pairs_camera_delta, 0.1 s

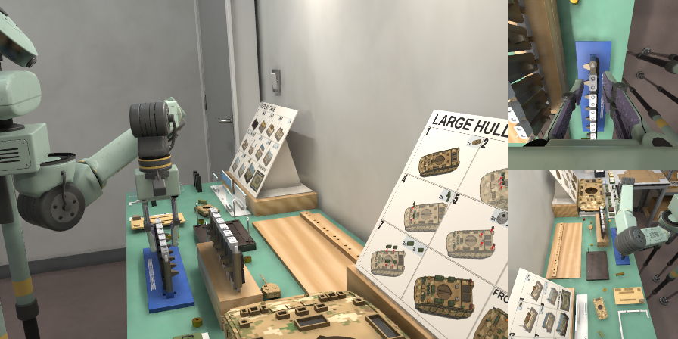R -187 142 1001, 6 97 22, -97 11 -23, 32. Base. Camera 1275, -6 -97 -22

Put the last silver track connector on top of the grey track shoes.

position x=+2 y=-32 z=-22 rotation rx=+0.1 ry=+0.0 rz=+0.1 grip=+8 | base forward=+0 left=+0 turn_left=+0.0
